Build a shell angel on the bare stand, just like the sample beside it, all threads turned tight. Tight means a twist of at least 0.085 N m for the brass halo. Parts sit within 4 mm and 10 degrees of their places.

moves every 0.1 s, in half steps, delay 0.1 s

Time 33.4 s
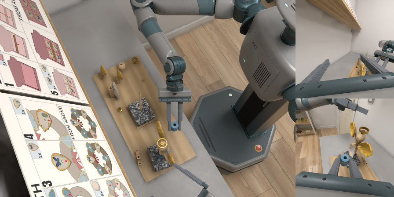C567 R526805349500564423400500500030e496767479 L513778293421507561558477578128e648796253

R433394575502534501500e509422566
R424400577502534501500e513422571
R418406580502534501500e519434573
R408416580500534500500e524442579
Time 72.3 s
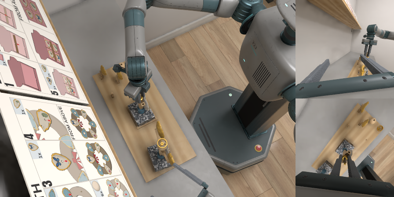C567 R491800381501600499553500585022e495736467 L513778293421507561558477578128e648795253

R501502503500498500511
hold
hold
R501500503500500500500
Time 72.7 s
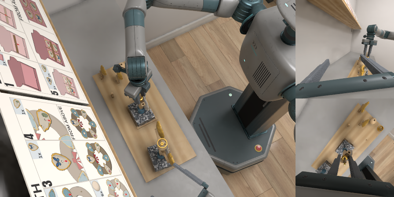C567 R491800381501600499553500585033e495737467 L513777293421507561558477578128e648795253

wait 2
R501478503
R501454503
R499432504501498503500
R498426511502494504500
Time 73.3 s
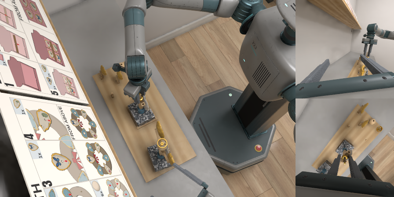C567 R491797381501600499553500585033e495736467 L513778293421507561558477578128e648796253

R484430530504482508500
R468442551507472514500
R455462574509464518500
R451480588509458523506
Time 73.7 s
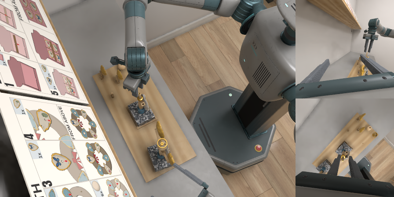C567 R488787385496600502545500590033e496729468 L513778293421507561558477578128e648795253

R450500596509456523500
R452514598508456524500e512508590
R457528596506456523500e515512592
R459536593505456525508e518522599
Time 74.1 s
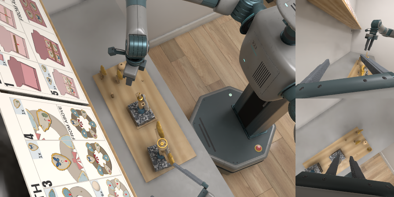C567 R480787399483599503523501597039e497729480 L513777293421507561558477578128e648795253

R465544592504456527500
R468550587502456526500
R472556585501456524500
R474560581498456525508
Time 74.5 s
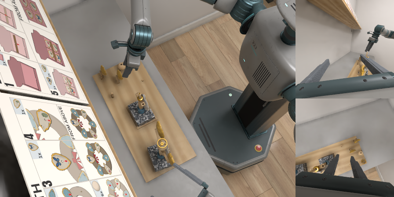C567 R475794413470595500500500600047e500732496 L513777293421507561558477578128e648796253

R478564579498456525500
R480564576495456526500
R484568571495456526500
R487570570493456524506
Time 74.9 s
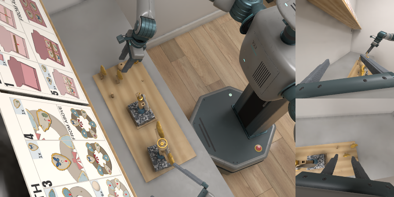C567 R471804424459590490476500597055e507741513 L513777293421507561558477578128e648796253

R489572567492456523500e579554613
R490572565489456524500e589546612
R492574562487456523500
R496576560486454522500
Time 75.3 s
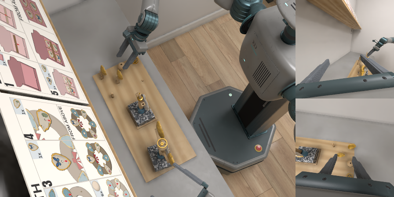C567 R468815434452584475454500589061e518749531 L513777293421507561558477578128e648795253

R500578558486454522500
R499576555484456520500
R502568547486462517500
R502556540488470514500
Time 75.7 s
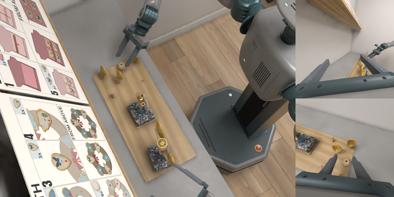C567 R468827443451576458434500575061e533755546 L513777293421507561558477578128e648796253

R502536526492480509500
hold
R501506506
hold
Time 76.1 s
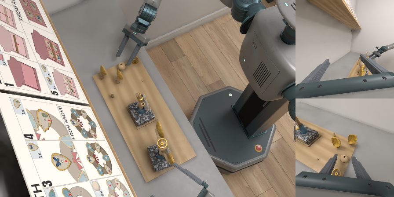C567 R468833447453572449427500568061e540757551 L513777293421507561558477578128e648796253

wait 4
R503498499
R502498497
hold
hold
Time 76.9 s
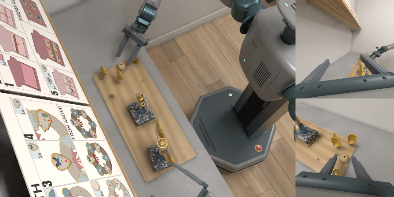C567 R468833447453572449426500568061e540757551 L513777293421507561558477578128e648796253

hold
hold
R497518493
R490538486
R486552481
